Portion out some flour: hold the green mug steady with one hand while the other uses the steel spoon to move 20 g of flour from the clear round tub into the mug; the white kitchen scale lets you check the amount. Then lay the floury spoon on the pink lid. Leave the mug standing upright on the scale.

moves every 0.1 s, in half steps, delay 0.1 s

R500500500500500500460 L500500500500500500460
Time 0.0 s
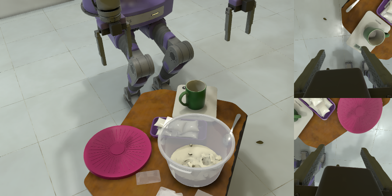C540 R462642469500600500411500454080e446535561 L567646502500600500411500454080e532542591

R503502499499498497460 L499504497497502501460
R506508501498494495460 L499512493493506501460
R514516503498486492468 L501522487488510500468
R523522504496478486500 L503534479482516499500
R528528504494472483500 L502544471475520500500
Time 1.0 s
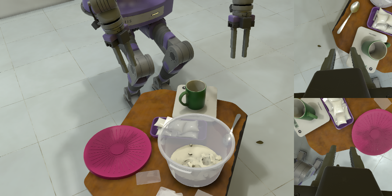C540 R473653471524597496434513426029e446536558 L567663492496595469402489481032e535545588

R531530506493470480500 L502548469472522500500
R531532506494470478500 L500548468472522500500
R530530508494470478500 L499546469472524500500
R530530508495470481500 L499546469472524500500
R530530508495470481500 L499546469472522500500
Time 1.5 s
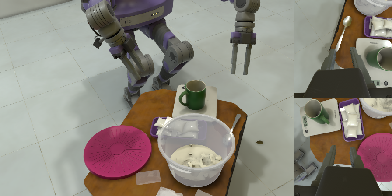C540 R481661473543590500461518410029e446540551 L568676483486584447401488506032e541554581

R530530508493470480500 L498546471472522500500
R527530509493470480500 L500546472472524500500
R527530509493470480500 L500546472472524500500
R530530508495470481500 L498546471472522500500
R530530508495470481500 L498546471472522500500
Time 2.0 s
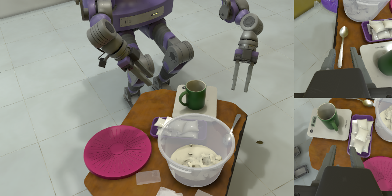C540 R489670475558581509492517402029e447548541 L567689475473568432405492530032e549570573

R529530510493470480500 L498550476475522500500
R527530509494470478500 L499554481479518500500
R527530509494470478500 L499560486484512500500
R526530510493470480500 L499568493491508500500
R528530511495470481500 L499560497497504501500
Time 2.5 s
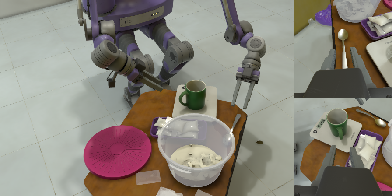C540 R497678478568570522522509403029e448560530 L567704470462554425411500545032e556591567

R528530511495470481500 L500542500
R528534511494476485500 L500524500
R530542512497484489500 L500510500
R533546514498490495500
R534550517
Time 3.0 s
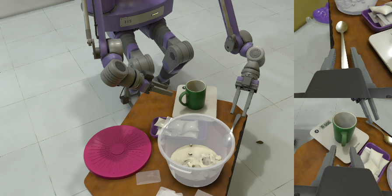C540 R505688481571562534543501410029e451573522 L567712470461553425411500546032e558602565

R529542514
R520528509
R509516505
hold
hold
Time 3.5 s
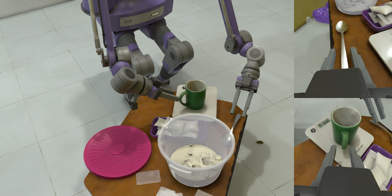C540 R510696484571562535544500410029e455580520 L567712470461553425411500546032e558602565

L500500500500500500493
L500502500
L500508500
L500512500
L500512500
L500510500
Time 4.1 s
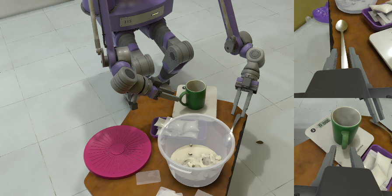C540 R510696484570562535544500410029e455580520 L567713470461553425411500546025e558603565

L500510500
L500512500
L500512500
L500510500
L500510500
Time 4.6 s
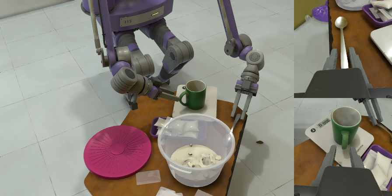C540 R510696484570562535544500410029e455580520 L567716470461553425411500546025e558606565

L500510500
L500510500
L500510500
L500500500
hold
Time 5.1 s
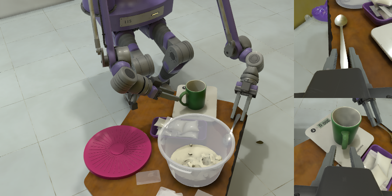C540 R510696484570562535544500410029e455580520 L567718469461553425411500546025e558608565

hold
hold
hold
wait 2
L500498500
hold
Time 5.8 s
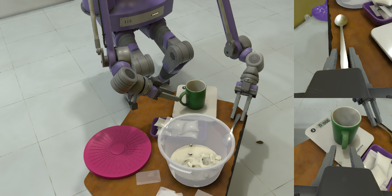C540 R510696484570562535544500410029e455580520 L567718469461553425411500546025e558607565

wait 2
L500500500498500499497
L500500500498500499496
hold
L500500500500500500497
hold
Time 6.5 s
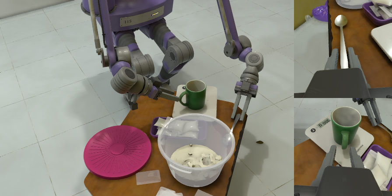C540 R510696484570562535544500410029e455580520 L567718469461553425411501546021e558607565

L500500500500500500497
hold
L500500500500500500497
hold
hold
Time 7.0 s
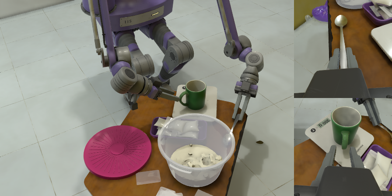C540 R510696484570562535544500410029e455580520 L567718469461553425411501546014e558607565

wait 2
L500496500500500500496
L500490500500500500509
L500482500
L500478500
L500476500
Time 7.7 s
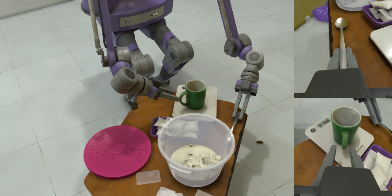C540 R510696484570562535544500410029e455580520 L567715469461553425411501546014e558605565

L500476500
L500480500
L500486500
hold
hold
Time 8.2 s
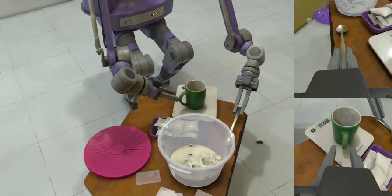C540 R510696484570562535544500410029e455580520 L567710469461553425411501546014e557600566

hold
R504502500 L500500500500500500490
R511506501500498500500
R516510504
R519514506 L500498500
R521516507 L500488500502500501500
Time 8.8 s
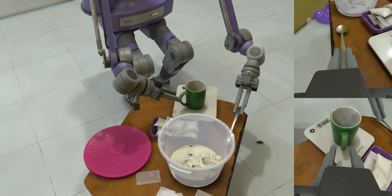C540 R512697484570562536545500411029e456582520 L567710469461553425411501546013e557600566

R520516509 L500472500503500499500
R517516510 L498450499504500497500
R516514509 L498430499506500497500
R513512505 L499418497508500498500
R510508503 L499412497508500498500
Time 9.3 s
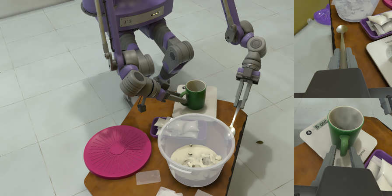C540 R517701486570562536545500411029e459585519 L567700469462556427411500546013e556589567

L497408496510500494500
L496406495514500492500
L492406491517498491500
L485410487519496490500
L465428480519492490500
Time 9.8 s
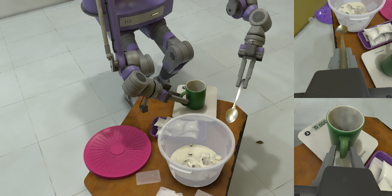C540 R518702487570562536545500411029e460586519 L566675468466567434411500546013e548567574

L443448475517486491500
L423468466516480493500
L411478462515476494500
L408484460514476496500
L409484458514476496500
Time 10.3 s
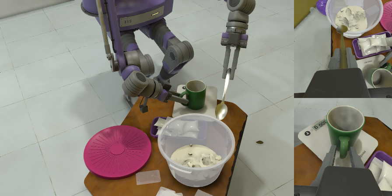C540 R518702487570562536545500411029e460586519 L549662460480579443405500533013e535555577

L411486454514476496500
L416490450515478497500
L433500444514482499500
L454510439513488498500
L475514447510494499500
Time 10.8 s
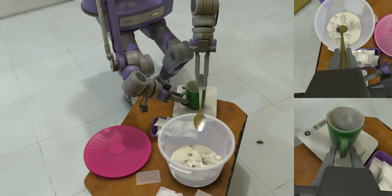C540 R518702487570562536545500411029e460586519 L527659447493587452401500513013e524559570

L489512462
L497506480502500501500
hold
L500500500
hold
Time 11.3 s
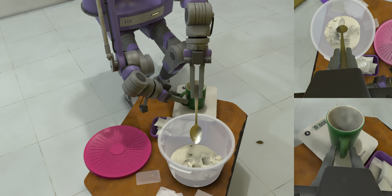C540 R518702487570562536545500411029e460586519 L523661439495590456401499510013e522569563

R500500500500498500482 L500502500
L501512498501500498500
L502528497503500499500
L501554494505500498500
L505572491508500498500
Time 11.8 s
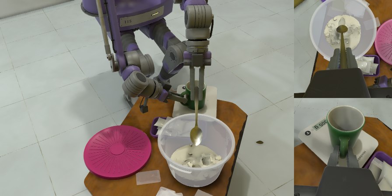C540 R518702487570562536546500411014e460586519 L524664438495590457401500510013e522571562

L503578490508500498500
R500500500500502500497 L504572493507498499500
L501560494
L501546494500500500500
L500538496496500500500
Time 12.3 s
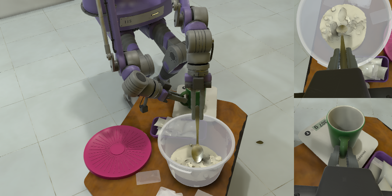C540 R518702487570562536545500411014e460586519 L524683436497593463400500509013e521587556

L499532493492500502500
L498528487487500502500
L499524486481500501500
L498522483478500502500
L499520481476500502500
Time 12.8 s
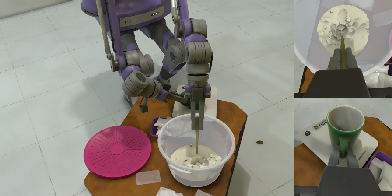C540 R518702487570562536545500411014e460586519 L524692433496589454400500509013e522591555

L499518481476500502500
L499514486476500502500
L499504490476500502500
L499490493477500503500
L499474497483500502500
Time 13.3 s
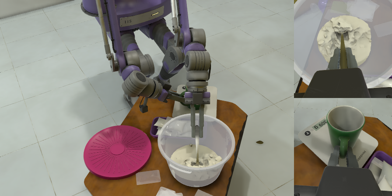C540 R518702487570562536545500411014e460586519 L524696429494576435400500509013e523592555

L500462500487500502500
L499456502492502502500
L499452502493502501500
L500446504493500501500
L500438509490500501500
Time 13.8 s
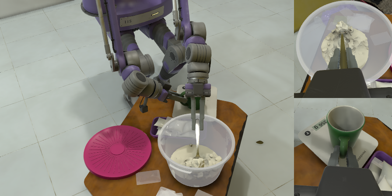C540 R518702487570562536545500411014e460586519 L524686429493568427401500510013e524584557

L502434513488500500500
L503438515488500500500
L500452512490500501500
L501468507
L501486503497500501500
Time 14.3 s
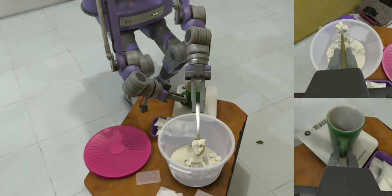C540 R518702487570562536545500411014e460586519 L524670432492561421400500510013e524571563

hold
L500500500
hold
hold
hold
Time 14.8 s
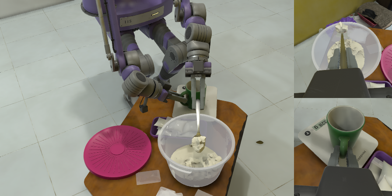C540 R518702487570562536545500411014e460586519 L524668433492560421400500510013e524570563

hold
hold
hold
hold
hold
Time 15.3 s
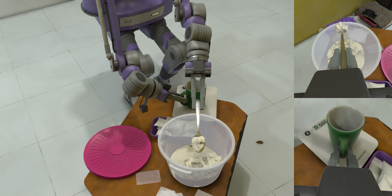C540 R518702487570562536545500411014e460586519 L524668433492560421400500510013e524570563

hold
L503500511
L506500526500502500500
L511500550498506499500
L515500571498508499500
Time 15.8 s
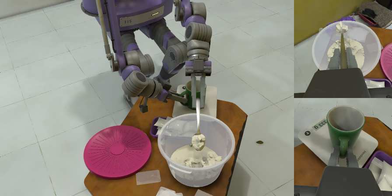C540 R518702487570562536545500411014e460586519 L525668435492560421401500510013e525568564

L521500590499510502500
L522502600499512502500
L523502605498514499500
L522502607500514500500
L523502605499512502500
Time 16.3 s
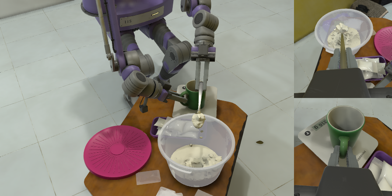C540 R518702487570562536545500411014e460586519 L529669456485559420402500519013e530558573

L523502605499512502500
L522502604500514500500
L522502604500514500500
L523502605499512502500
L524502603499512502500
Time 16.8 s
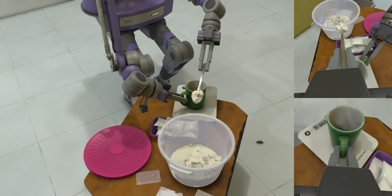C540 R518702487570562536545500411014e460586519 L536669488475558422405500531013e536551581

L522504600500512500500
L520506594501512498500
L516514578506510497500
L511520557514508496500
L505520528521506491500
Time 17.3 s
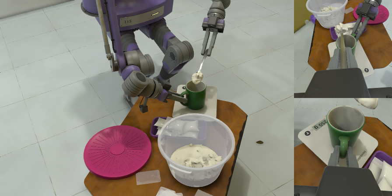C540 R518702487570562536545500411014e460586519 L541670514467558426409501541013e542549587

L501514507527502488500
L495504493531500485500
L493492484532500484500
L492484482533500482500
L491480479533500482500
